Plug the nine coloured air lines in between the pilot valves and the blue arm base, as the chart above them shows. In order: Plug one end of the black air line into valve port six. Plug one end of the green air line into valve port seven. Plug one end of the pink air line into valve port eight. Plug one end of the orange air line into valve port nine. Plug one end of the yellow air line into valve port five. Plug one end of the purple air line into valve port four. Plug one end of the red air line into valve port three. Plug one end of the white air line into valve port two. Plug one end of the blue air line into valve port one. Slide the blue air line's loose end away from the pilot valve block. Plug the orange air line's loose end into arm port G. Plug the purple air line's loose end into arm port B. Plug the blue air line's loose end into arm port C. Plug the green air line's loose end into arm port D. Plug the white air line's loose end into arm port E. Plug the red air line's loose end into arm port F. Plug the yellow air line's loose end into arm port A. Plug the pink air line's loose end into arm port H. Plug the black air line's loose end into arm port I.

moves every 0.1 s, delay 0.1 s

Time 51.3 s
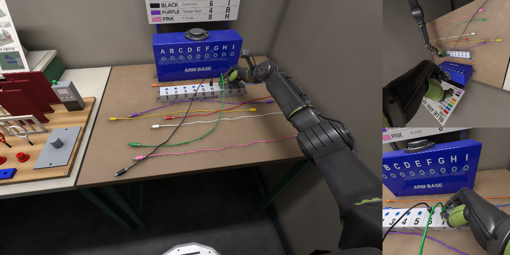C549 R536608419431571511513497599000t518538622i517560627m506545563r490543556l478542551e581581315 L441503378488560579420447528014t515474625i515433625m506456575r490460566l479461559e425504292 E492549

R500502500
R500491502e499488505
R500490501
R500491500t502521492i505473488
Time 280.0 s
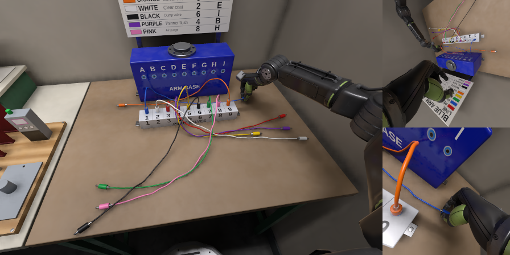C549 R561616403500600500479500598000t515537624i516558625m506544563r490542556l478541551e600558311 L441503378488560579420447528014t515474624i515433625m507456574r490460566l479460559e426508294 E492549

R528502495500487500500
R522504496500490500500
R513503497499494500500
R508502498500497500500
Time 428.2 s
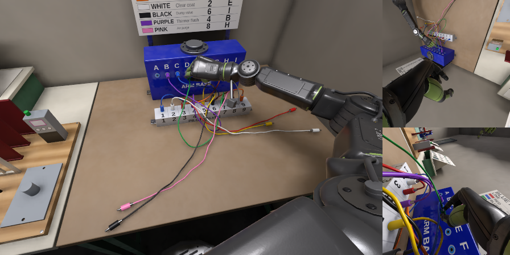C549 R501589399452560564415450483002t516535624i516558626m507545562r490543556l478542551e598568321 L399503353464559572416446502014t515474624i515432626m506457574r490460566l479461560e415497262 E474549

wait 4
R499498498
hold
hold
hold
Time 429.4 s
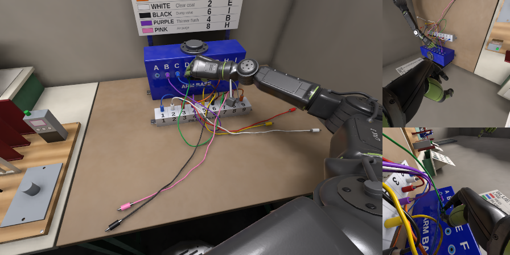C549 R500589401451560564415450482002t516535624i516558626m507545562r490543556l478542551e597569322 L399503353464559572416446502014t515474624i515432626m506457574r490460566l479461560e415497262 E474549

R498499504
R498498503
R499498503
R500498503
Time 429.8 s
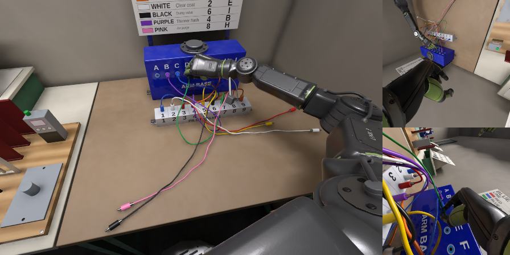C549 R500589403451559564415450481002t516535624i516558626m507545562r490543556l478542551e595570324 L399503353464559572416446502014t515474624i515432626m506457574r490460566l479461560e415497262 E474549

hold
Rt500514495i503485494
Rt500516494i503482493
Rt500519493i503479491
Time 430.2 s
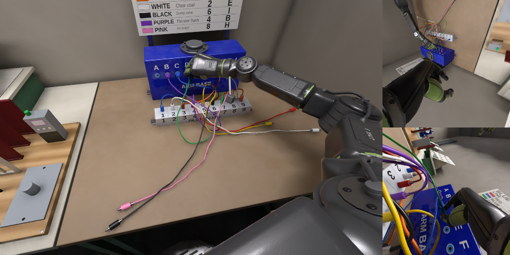C549 R500589404451559564415450481002t516535624i516557626m507545562r490543556l478542551e594570324 L399503353464559572416446502014t515474624i515432626m506457574r490460566l479461560e415497262 E474549

R499499501t501524491i504476489
R500500505t501526489i503473487
R499500508t504523491i498478489
R499499510t506525490i502475488
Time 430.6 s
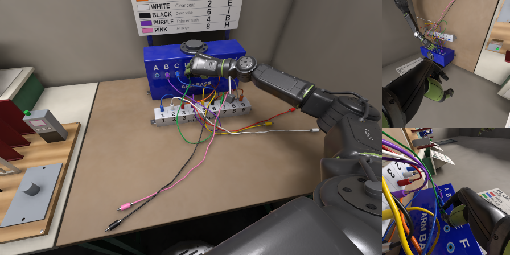C549 R500589405451560564415450481000t512536623i518556626m507545563r490543556l478542551e593570325 L399503353464559572416446502014t515474624i515432626m506457574r490460566l479461560e415497262 E474549

R500499510t507526489i503474487
R501500509
R501504505t503516493i504481491
R501505504t502511496i502486494m500499501r500500501
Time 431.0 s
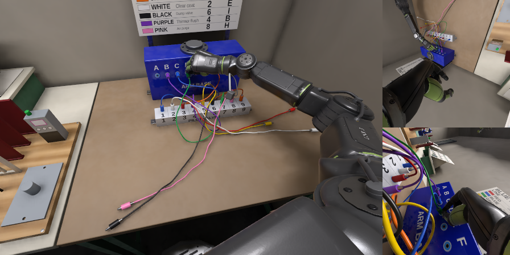C549 R500588408451559564416450481000t515543622i517551624m507545563r490543556l478542551e591571326 L399503354464559572416446502014t515474624i515432626m506457574r490460566l479461560e415498263 E474549

R501506503t501500501i500498499m500498511r500497510l501497508
R500506503t501501500i501496498m500498509r500497508l501497507
R499506503t500498502i500499501m499500509r500498508l501498507
R498505503i500499501
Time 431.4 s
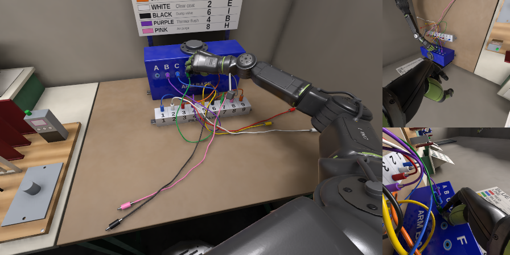C549 R500588409451559564416450481000t515543622i517554624m507543571r490540564l479539558e591572327 L399503354464559572416446502014t515474624i515432626m506457574r490460566l479461560e415498263 E474549

R497504503i500498501
R498504503t500500502i501496500
R500505504t500500501
R499505504t501508497i503485495m500500498r500500499l500500499
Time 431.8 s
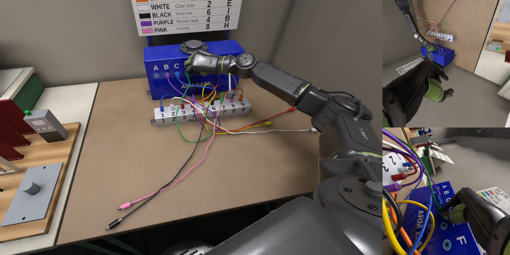C549 R500588409451559564416450481000t516543624i516555626m506544574r490540566l479539560e590571327 L399503354464559572416446502014t515474624i515432626m506457574r490460566l479461560e415497263 E474549

R497505502t502518491i505474488m501500497r500500497l500500497
R495505496t502524487i505467483l501500497
R495506490t502525488i505469484m500500497r500500497
R496505490m500500497r500500497l501501497
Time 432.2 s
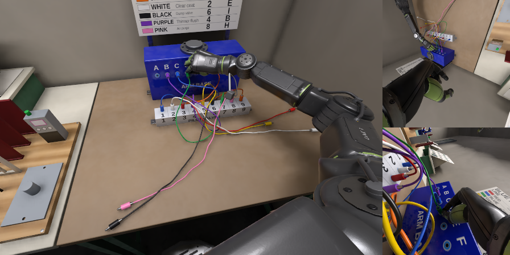C549 R500588408451559565415450482000t514544623i517552626m507544571r490540563l479539557e591571326 L399503354464559572416446502014t515474624i515432626m506457574r490460566l479461560e415497263 E474549

Rt505523489i506471485m500500497
Rt505518492i505476489m500500497r500500497
Rt504513495i503482492m500500497r500501497l500500498
Rt504507498i502488496r500501498l500501499
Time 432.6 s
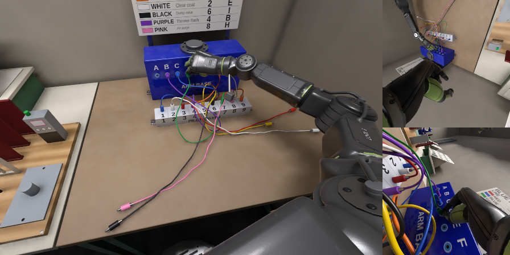C549 R500588407451558565415450482000t512544623i516552626m506544567r490540560l479540554e592571325 L399503353464559572416446502014t515474624i515432626m506457574r490460566l479461560e415497262 E474549

R498505496t504504499i501491497m500500501r500501500
R498505497r500501502l500500502
R498504499m500500503
R498503500r500500502l500499502
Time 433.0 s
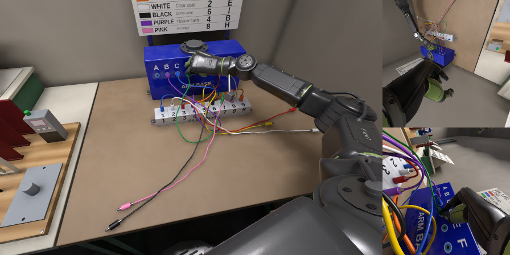C549 R500588407451559565415450481000t512542624i516552626m506544568r490541560l479541554e592571325 L399503353464559572416446502014t515474624i515432626m506457574r490460566l479461560e415497262 E474549

R498503500
R498502500
R499501499m500500501
R500500499
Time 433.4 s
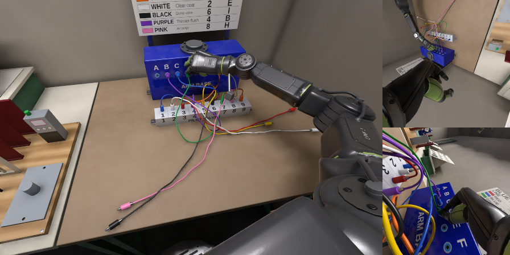C549 R500587407451559564415450481000t513542624i517552626m506544569r490541561l479540556e592571326 L399503354464559572416446502014t515474624i515432626m506457574r490460566l479461560e415497263 E474549

R500499499
R501497499
R501496499
R501495498r499500501l500500501
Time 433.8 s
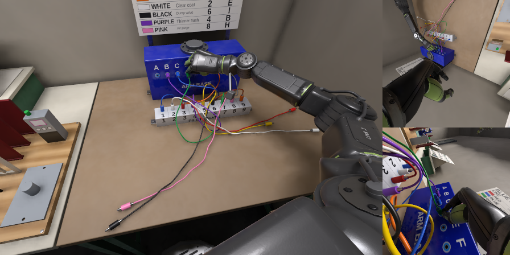C549 R500587407451559564415450481000t513542624i517551626m506544570r490541561l479540556e592571325 L399503353464559572416446502014t515474624i515432626m506457574r490460566l479461560e416497262 E474549

R502495497t502501499i500497499m500500501r500500502
R502495495t502492500i499508500m500500503r500500502l500500502
R501497491t502486500i498518501m500500504r500500502l501499503
R501499488t501487501i498519501r500500502e507496496
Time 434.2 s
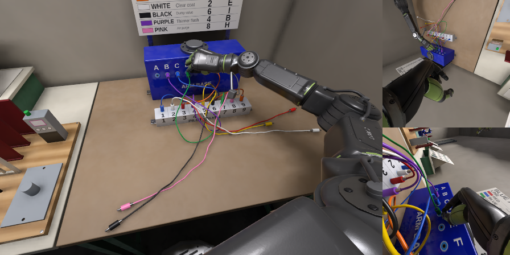C549 R501585406451559564415450482000t514538624i516554626m506544572r490541563l478540557e593570325 L399503353464559572416446502014t515474624i515432626m506457574r490460566l479461560e415497262 E474549

R500500491i499510500e505497497
R500498496i500502499r500499501l500500501e501499500
Rr500499501e499500501
hold
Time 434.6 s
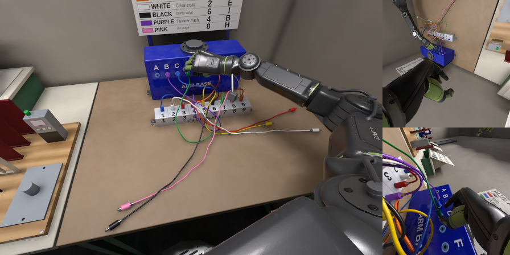C549 R501586403451559564415450482014t515527625i515567626m506544574r490540565l479539560e596568323 L399503353464559572416446502014t515474624i515432626m506457574r490460566l479461560e415497262 E474549

hold
R500502494
R500505490
R500507489
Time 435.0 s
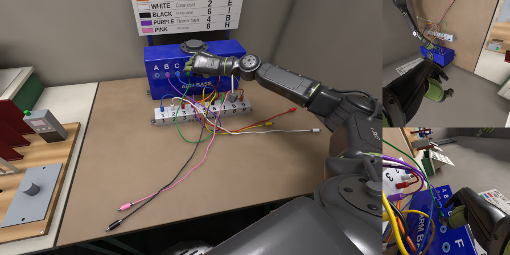C549 R501587402451560564415450481014t515526625i515567625m506544574r490540566l479539560e596568323 L399503353464559572416446502014t515474624i515432626m506457574r490460566l479461560e415497262 E474549

R499507491
R497505496
R496503501
hold
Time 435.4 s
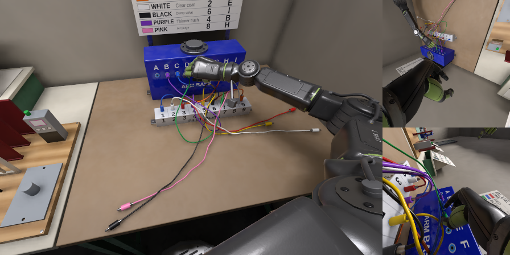C549 R501590400451559564415450482014t515526625i515567625m506544574r490540566l479539560e597570322 L399503353464559572416446502014t515474624i515432626m506457574r490460566l479461560e415497262 E474549

R499500499
hold
Rt500507500i500495500
hold
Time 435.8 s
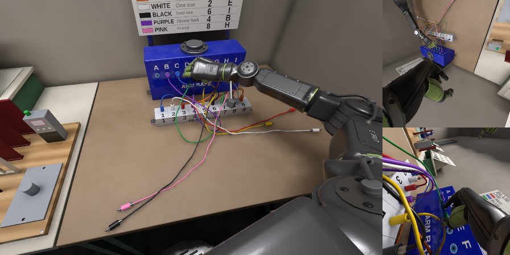C549 R501590400451559564415450481014t515526625i515567625m506544574r490540566l479539560e597570322 L399503353464559572416446502014t515474624i515432626m506457574r490460566l479461560e415497262 E474549

Ri500495500
Rt500506500i500495500
Rt500505500i500495500
Rt500506500i501495500
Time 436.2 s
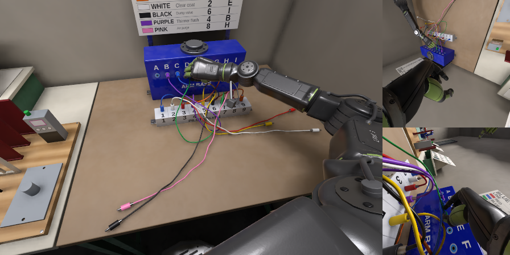C549 R501590400451559564415450482003t515535625i515561626m506544574r490540566l479539560e597570322 L399503353464559572416446502014t515474624i515432626m506457574r490460566l479461560e415497262 E474549

Rt500506500i501494500
Rt500506500i501495500
Rt500505499i500496499
Rt501514495i502487495m500500498r500501498l500500498
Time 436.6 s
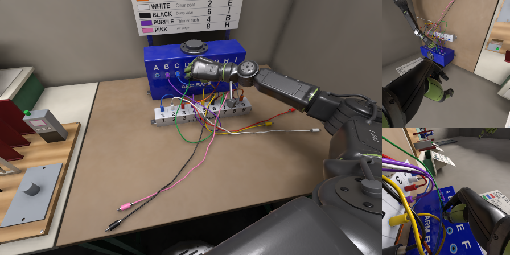C549 R500590400451559564415450481000t515539626i516557627m506544574r490540566l479539560e597570322 L399503353464559572416446502014t515474624i515432626m506457574r490460566l479461560e415497262 E474549

Rt502522492i503480492m500500497r500500497l501500497
Rt502524490i504477490m500500497
R499498500m500500497r500500497l501501497
R499496501m500500497r500500497
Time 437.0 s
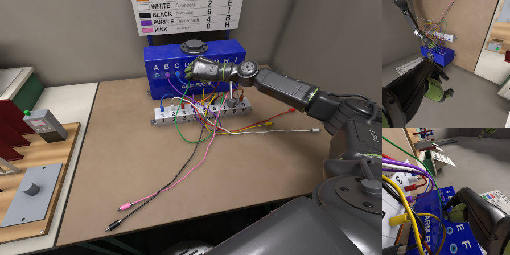C549 R501590400451559564415450482000t515541625i516556626m506544571r490540563l479539557e597570322 L399503353464559572416446502014t515474624i515432626m506457574r490460566l479461560e415497262 E474549

R499496503m500500497l500500498
R500497506m500500497r500500497l500500498
R500498509
R499498511t501522491m500500497r500501497l500501498
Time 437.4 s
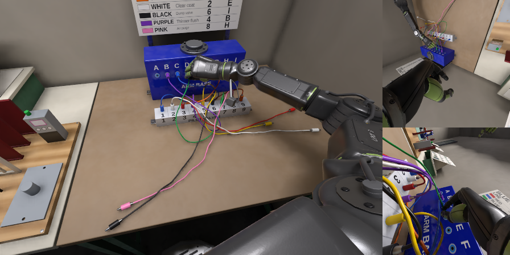C549 R500590402451560563415450481000t516542625i518556626m506544567r491540560l479540554e596570323 L399503353464559572416446502014t515474624i515432626m506457574r490460566l479461560e415497263 E474549

R500498511
R501497511m500500497l500501498
R501499509r499501499
R502499508
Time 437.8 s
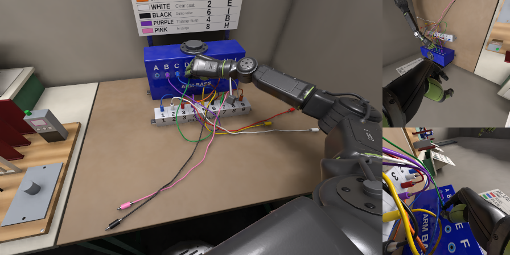C549 R500590404451560563415450481000t517542625i518557626m506544564r491541557l479541552e594571324 L399503354464559572416446502014t515474624i515432626m506457574r490460566l479461560e415497263 E474549

R501500507
R499500507m500501499r500501499l500501499
hold
R500499507
R500498504
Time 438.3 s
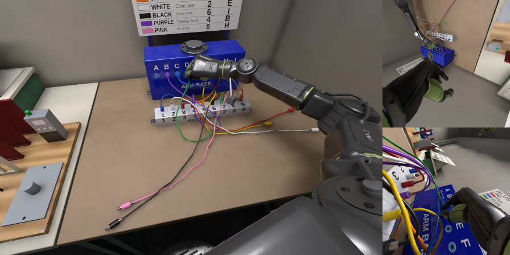C549 R500590404451560563415450481000t517542625i518557626m506545563r490542556l478542551e594571325 L399503354464559572416446502014t515474624i515432626m506457574r490460566l479461560e415497263 E474549

R499498497
R498498495
hold
R498498496
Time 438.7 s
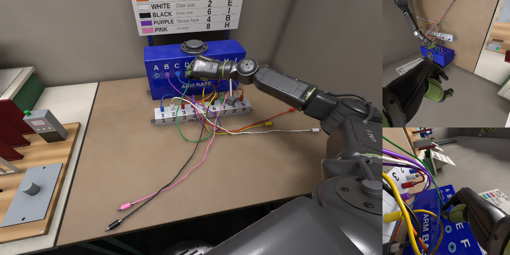C549 R500590402451560564415450482000t517541625i518556626m506545563r490542556l478542551e595571323 L399503354464560572416446502014t515474624i515432626m506457574r490460566l479461560e415497262 E474549

hold
R499498497
R499498498
R499498500
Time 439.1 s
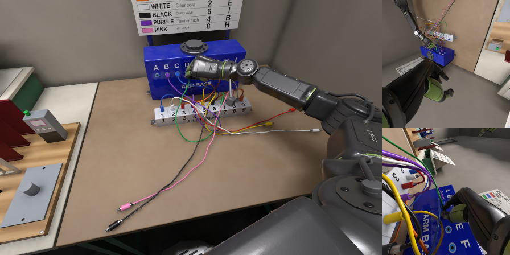C549 R500590402451559564415450482000t516541625i518556626m506545563r490542556l478542551e595571323 L399503353464559572416446502014t515474624i515432626m506457574r490460566l479461560e415497262 E474549

R499498501t501519492i501480492m500500501l500500501
Rt500505496i500492496m500499505r500498502l500500503
Rt500490499i499506499m500498510r500499505l501498506
Rt500486500i499511500m500499506r500498509l501498507
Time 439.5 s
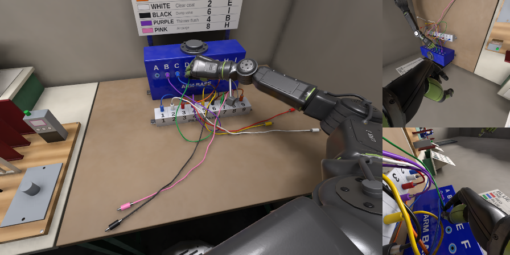C549 R500590402451560564415450481000t515540624i516556626m506544566r490541557l478542553e595571323 L399503353464559572416446502014t515474624i515432626m506457574r490460566l479461560e415497262 E474549

R500498500t500485500i498513500
Rt500491500i499508500m500500502l500499503
Rt500497500i500502500m500500502r500500502
Rt500501500m500500502
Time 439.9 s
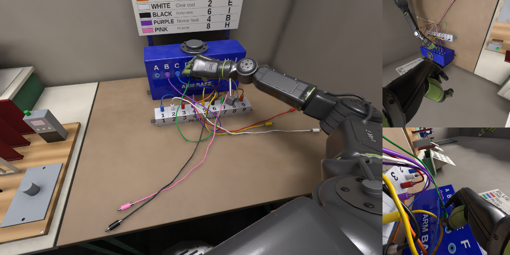C549 R500590403451559564415450481016t515525624i515568625m507543572r490540565l479539559e595571323 L399503353464559572416446502014t515474624i515432626m506457574r490460566l479461560e415497262 E474549

R501497497i500499500m500500502
R503494493
R507488488
R512482481e518484490
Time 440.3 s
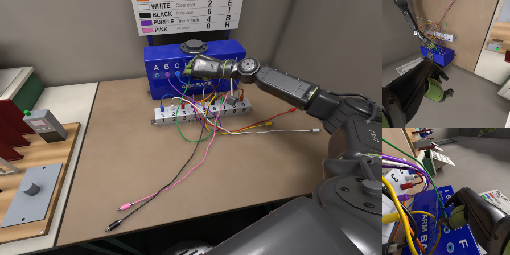C549 R501588401451559564415450482014t515526624i515567625m507543574r490540566l478539559e596570322 L399503353464559572416446502014t515474624i515432626m506457574r490460566l479461560e415497262 E474549

R517481474499503500500e525478484
R522486469496507500500e530472478
R521492470495508500500
R516496479496506500500
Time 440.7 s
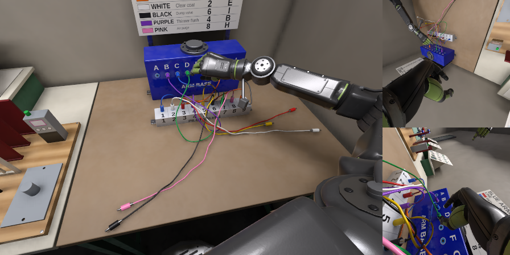C549 R510582390456562565414450489014t515526624i515567625m507543574r490540566l478539559e607561316 L399503353464559572416446502014t515474624i515432626m506457574r490460566l479461560e415497262 E474549

R510500486497505500500
R508501488497505500500
R509500488497505500500
R510500487497505499500
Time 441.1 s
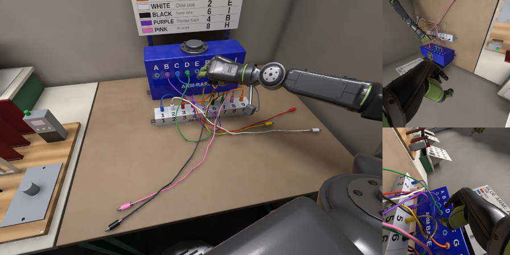C549 R515583384461565565414450498014t515526624i515567625m507543574r490540566l478539559e613554309 L399503354464560572416446502014t515474624i515432626m506457574r490460566l479461560e415497262 E474549

R510499487497505500500
R512500487497506500500
R515502488496507500500
R517502489496507499500
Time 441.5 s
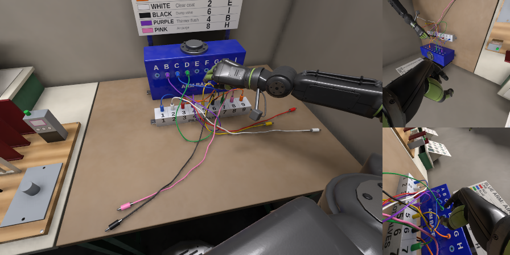C549 R520584380466568565414450507014t515526624i515567625m507543574r490540566l478539559e617551304 L399503353464559572416446502014t515474624i515432626m506457574r490460566l479461560e415497262 E474549

R517501489496507500500
R521503488495509500500
R531505486494512500500
R542507484492515499500
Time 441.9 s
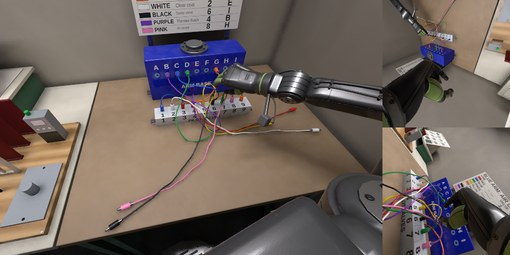C549 R530585375474573564415451521014t515527624i515567625m507543574r490540566l478539559e621549296 L399503353464559572416446502014t515474624i515432626m506457574r490460566l479461560e415497262 E474549

R546507483490517499500
R546508484490517499500e511497463
R546508485491517499500e508496463
R546508484491517499500e505492465
